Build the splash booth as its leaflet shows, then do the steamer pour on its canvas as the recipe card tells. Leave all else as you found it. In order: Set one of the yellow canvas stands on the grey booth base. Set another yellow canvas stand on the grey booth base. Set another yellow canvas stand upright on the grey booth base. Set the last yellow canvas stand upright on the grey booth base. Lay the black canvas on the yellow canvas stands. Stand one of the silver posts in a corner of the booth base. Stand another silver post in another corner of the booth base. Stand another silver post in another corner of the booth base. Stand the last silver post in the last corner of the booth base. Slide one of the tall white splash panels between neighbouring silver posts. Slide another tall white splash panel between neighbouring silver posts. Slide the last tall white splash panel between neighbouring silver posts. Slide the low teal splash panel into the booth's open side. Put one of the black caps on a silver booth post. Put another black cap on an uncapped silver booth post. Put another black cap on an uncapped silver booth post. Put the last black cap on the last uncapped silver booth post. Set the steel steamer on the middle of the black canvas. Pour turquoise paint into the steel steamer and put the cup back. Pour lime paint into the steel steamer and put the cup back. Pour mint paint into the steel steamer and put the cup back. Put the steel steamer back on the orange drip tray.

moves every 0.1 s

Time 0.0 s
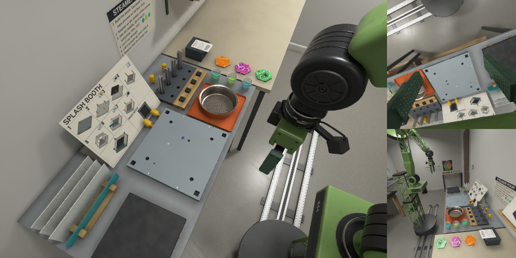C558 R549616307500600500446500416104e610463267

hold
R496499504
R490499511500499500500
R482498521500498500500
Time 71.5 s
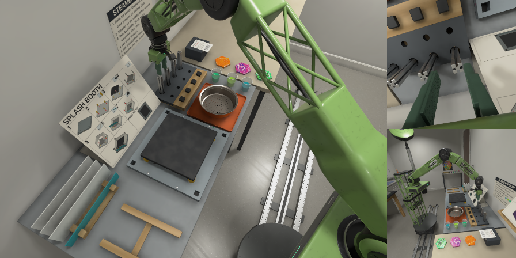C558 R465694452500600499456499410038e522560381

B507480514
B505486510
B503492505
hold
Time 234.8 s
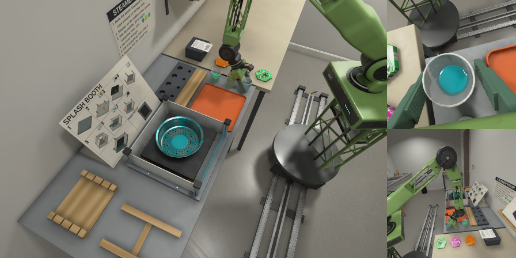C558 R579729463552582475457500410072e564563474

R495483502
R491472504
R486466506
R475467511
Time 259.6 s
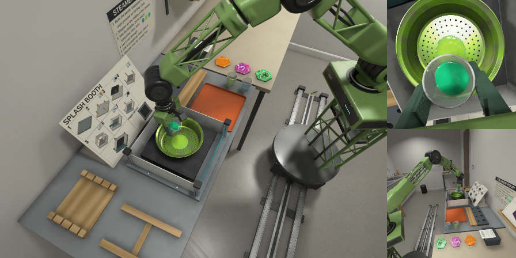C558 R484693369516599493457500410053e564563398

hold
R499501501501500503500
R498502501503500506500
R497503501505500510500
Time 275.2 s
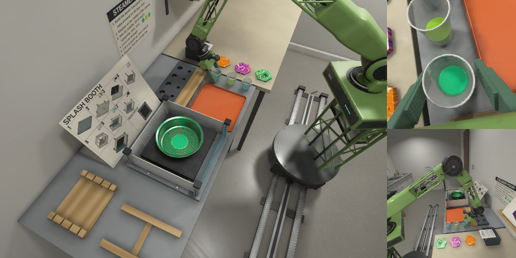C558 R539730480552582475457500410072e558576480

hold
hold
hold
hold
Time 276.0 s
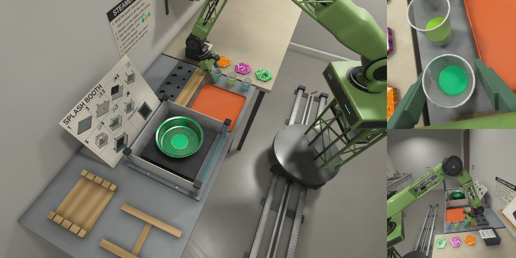C558 R539730480552582475457500410072e558576480

hold
hold
hold
hold
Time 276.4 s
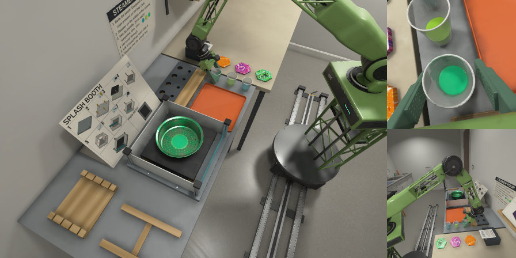C558 R539730480552582475457500410072e558576480

hold
hold
hold
hold
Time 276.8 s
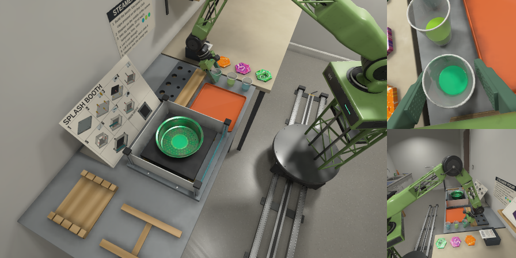C558 R539730480552582475457500410072e558576480

hold
hold
hold
hold
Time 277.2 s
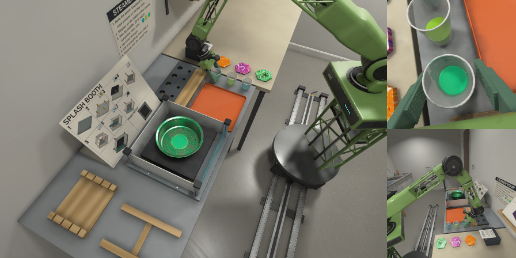C558 R539730480552582475457500410072e558576480

hold
hold
hold
hold
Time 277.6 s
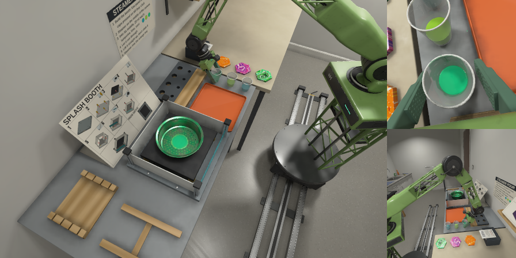C558 R539730480552582475457500410072e558576480

hold
R500499500
R497491501
R495482502
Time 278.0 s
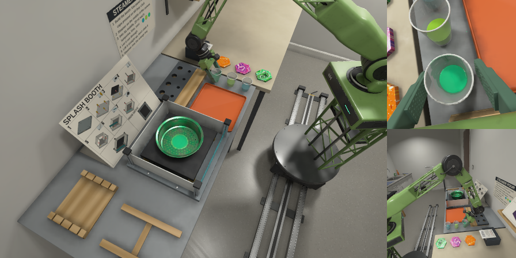C558 R538727480552582475457500410072e558575479

R493470504
R492461504
R494450501
R495445495500500501500
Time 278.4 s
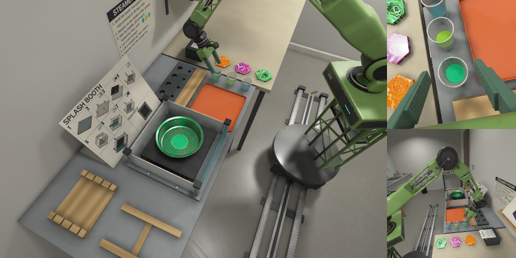C558 R535709481552582476457500410072e564564478

R490453477499500505500
R483467458498500509490
R477483445497499511500
R475494441497499513500
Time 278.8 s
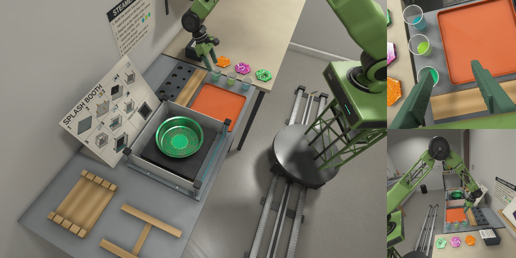C558 R527697462540588474459492409062e571551466

R474501439497499514500
R474502439497499514490
R473502439496499513500
R473502439496500513500
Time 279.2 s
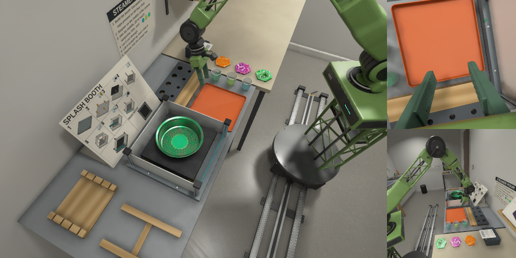C558 R516697437523593470463480409052e572547451

R473501438497500514500
R474500438497499515484
R474501439496499514500
R474501440496500514500
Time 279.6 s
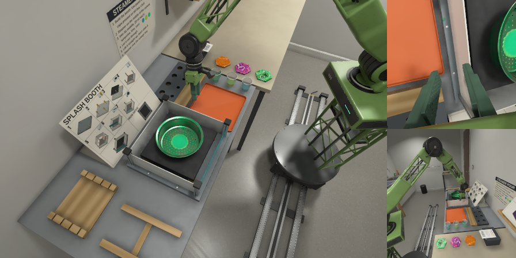C558 R504697410505594466469469410036e572546435

R475501445497500513500
R479500452498499511500
R484501464498499509500
R489501476498500506500
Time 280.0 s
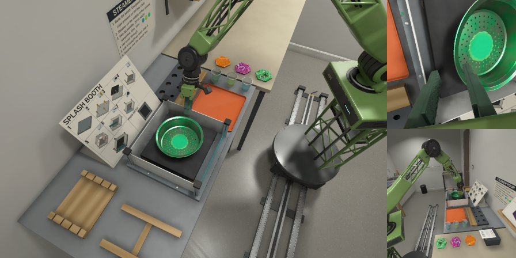C558 R497697393493593464475464410036e572547423

R494501489
R497501496
R500500499500500501500
hold
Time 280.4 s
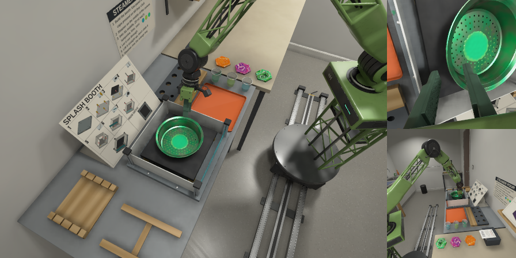C558 R495697390490593464476462411036e572547421

hold
R499506498
R498513495
R497519492
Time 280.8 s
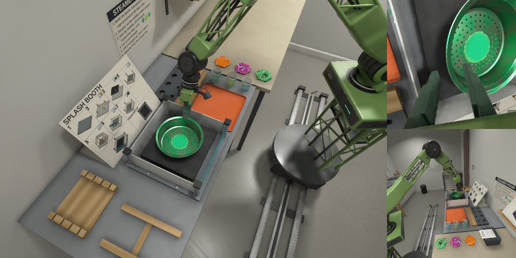C558 R495701389490593464476462411036e571549421

R497522491
R497521492
R497518494
R499513495
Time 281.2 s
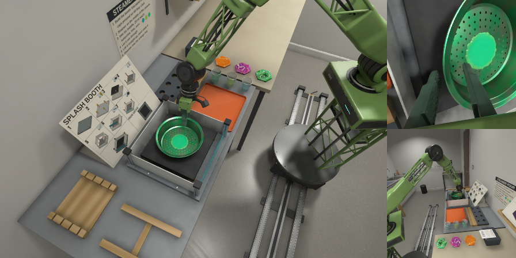C558 R494709386490593464476462411036e566555418

R500511496
hold
hold
R500499500
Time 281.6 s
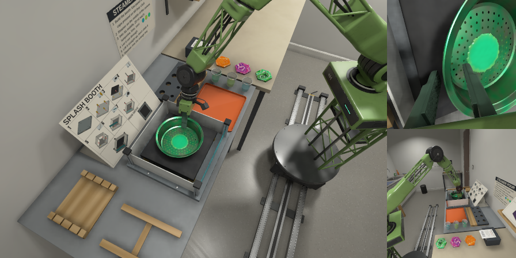C558 R494711385490593464476462411036e565557417

R499500500500500500464
hold
R500500500
hold
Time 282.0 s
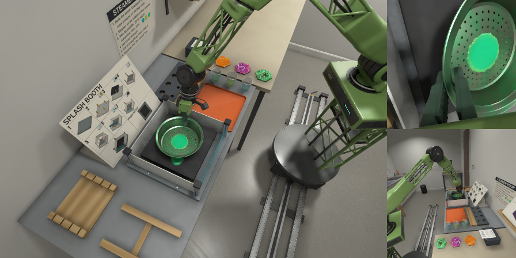C558 R493711385490593464476462411011e565557417

hold
hold
hold
hold
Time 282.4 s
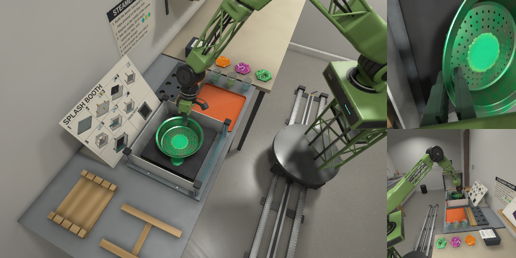C558 R493711385490593464475462411011e565557417

R500495500
R500490500
R500484499
R500481499
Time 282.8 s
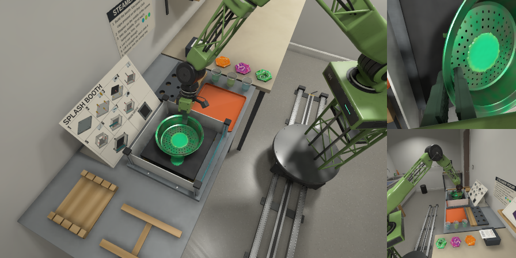C558 R493707385490593464476463410011e566555417

R500475500499500500500
R500470501
R502469504
R506473508
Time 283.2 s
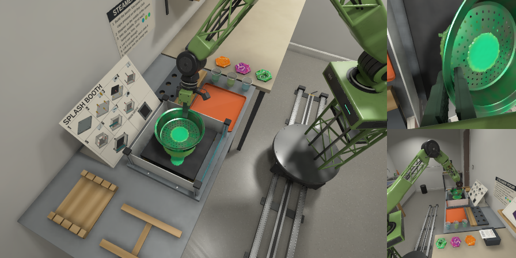C558 R494696385490593464476462411011e572547418

R514480521
R523487534
R528492542
R531494543
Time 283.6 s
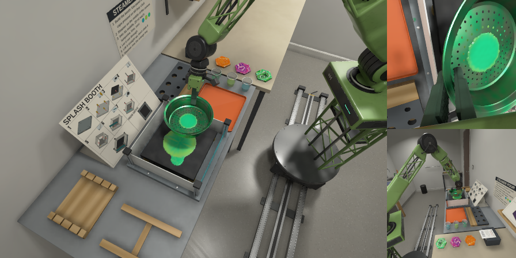C558 R504690400489593464476462411011e578539427

R531495543
R531497544
R531498545
R531499545
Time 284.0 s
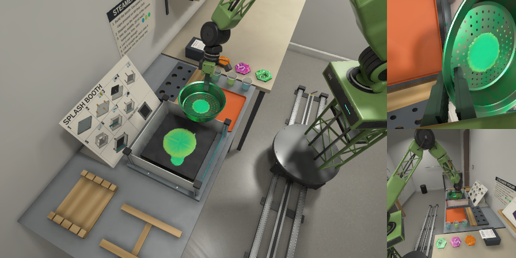C558 R516689417490593464476462411011e585533439

R530500544
R530504543
R530511543
R528518541
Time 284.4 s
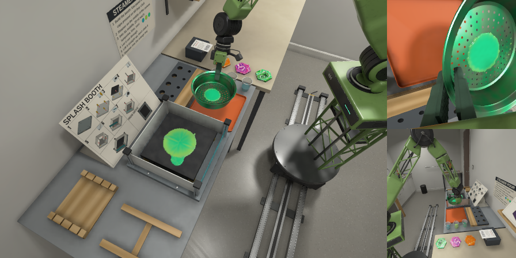C558 R529691435490593464476462411011e589530451

R524528535
R520537528
R514546520
R510549514
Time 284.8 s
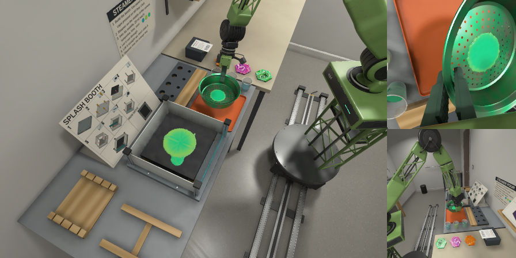C558 R539709448490593464475462411011e582538463

R507547510
R505540508
R503532504
R501526501
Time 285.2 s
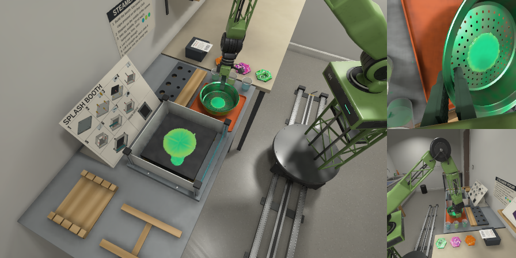C558 R540724451490593464475462411011e570552468

R500518500
R500511500
R500505500
hold
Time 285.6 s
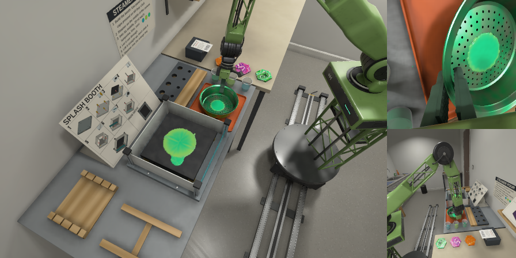C558 R541730451490593464476462411011e567558469

hold
hold
hold
hold
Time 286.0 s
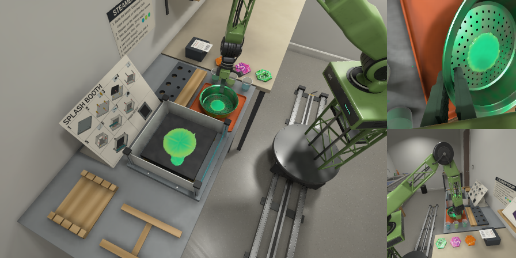C558 R541730451490593464475462411011e567558469

hold
R500500500500500500523
hold
hold
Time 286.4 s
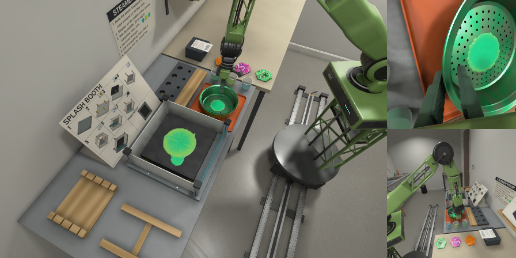C558 R541730451490593464475462411020e567558469

hold
hold
hold
hold
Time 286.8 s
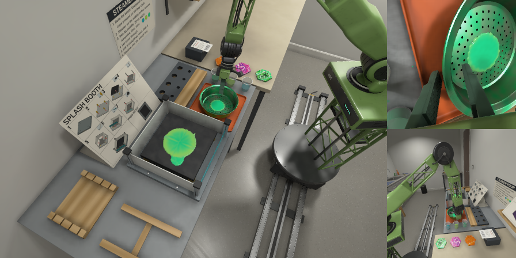C558 R541730451490593464475462411034e567558469

hold
hold
hold
hold
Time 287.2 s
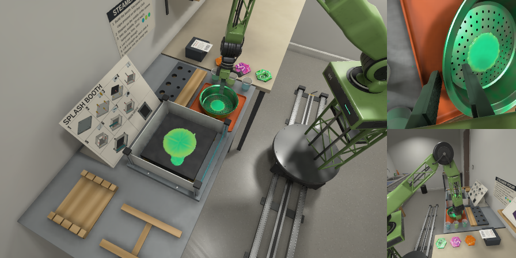C558 R541730451490593464475462411034e567558469

hold
R501492503
R502481507
R505469509
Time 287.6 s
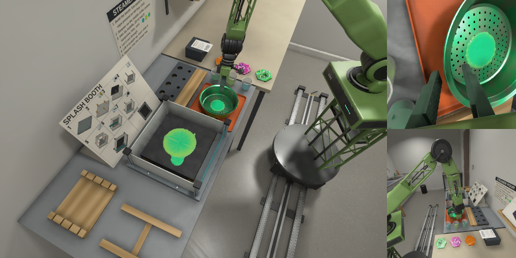C558 R541725453490593464475462411034e569554470

R507461508
R509455503
R511455497
R509465496
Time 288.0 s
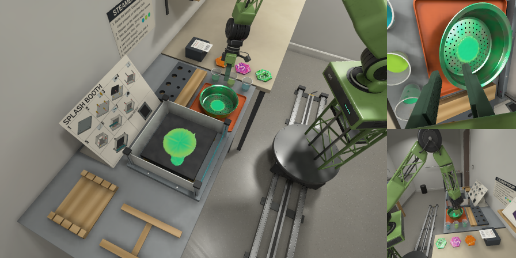C558 R545706453490593464475462411034e583539468

R506477497
R502489499
R501497499
hold
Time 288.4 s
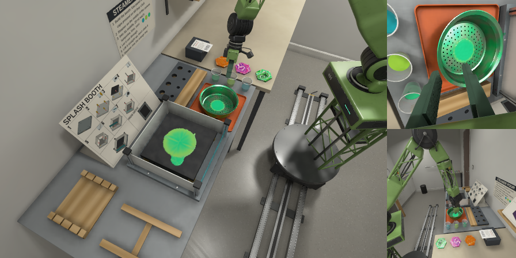C558 R546702453490593464475462411034e588533467

hold
hold
hold
hold
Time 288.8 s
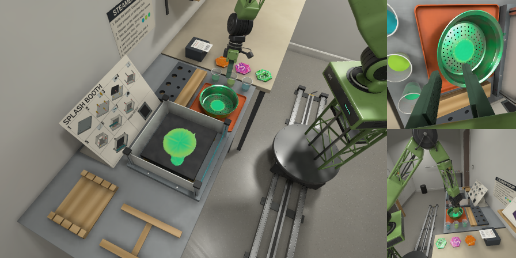C558 R546702453490593464475462411034e587534467

hold
hold
hold
hold
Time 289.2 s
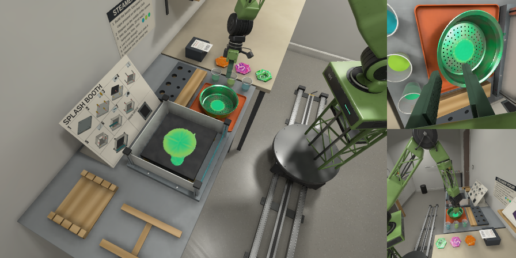C558 R546702453490593464475462411034e587534467

hold
hold
hold
hold
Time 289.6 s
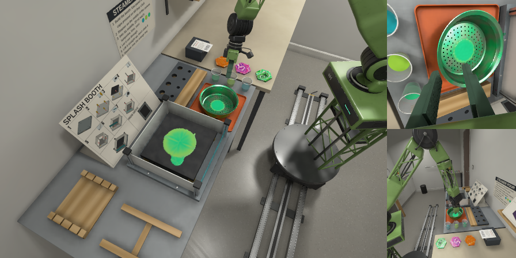C558 R546702453490593464475462411034e587534467

done
